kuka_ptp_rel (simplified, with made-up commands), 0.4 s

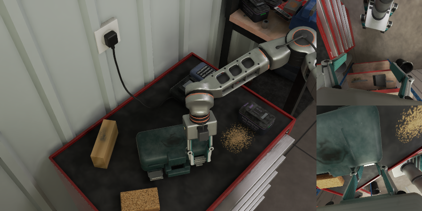R joints 37 104 -51 102 -92 85 76, 369 -608 68, 6 24 -97, -97 24 0, 45. L joints 119 4 -85 88 -102 120 -135, 417 -44 317, 0 0 -100, 0 100 0, 144. Torso joints 328. Camera 717 -122 1109, -24 -57 -78, -91 42 -3

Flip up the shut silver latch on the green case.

R: PTP_REL {A1 -3.84, A2 -1.60, A3 6.52, A4 7.08, A5 -14.78, A6 3.63, A7 11.71}
R: GRIP(34.8)
L: PTP_REL {A1 -0.01, A2 -0.02, A3 -0.03, A4 -0.06, A5 0.00, A6 -0.01, A7 -0.05}
